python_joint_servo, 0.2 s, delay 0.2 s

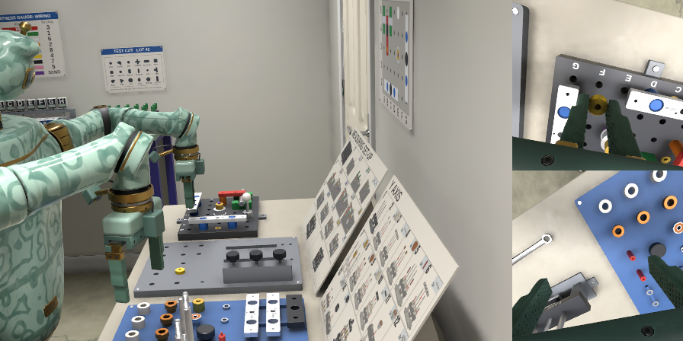R joints 124 53 -100 114 144 -114 107, 447 -239 167, -1 0 -100, 17 99 0, 110. L joints 112 94 -100 123 127 -111 72, 359 436 69, 0 -1 -100, -12 99 -1, 21. Torso joints 270. Base. Camera 785 -1147 599, -15 95 -27, 99 14 -6
right.servo_j([2.163, 0.925, -1.739, 1.984, 2.520, -1.984, 1.872])
right.gripper.move(0.110)
left.servo_j([1.947, 1.637, -1.742, 2.150, 2.214, -1.940, 1.261])
left.gripper.move(0.021)
torso.move(0.270)
base.move(0.000, 0.000, 0.000)

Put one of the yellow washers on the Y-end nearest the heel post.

right.servo_j([2.160, 0.925, -1.737, 1.983, 2.519, -1.986, 1.874])
left.servo_j([1.995, 1.760, -1.746, 1.914, 2.226, -2.022, 0.947])
left.gripper.move(0.000)
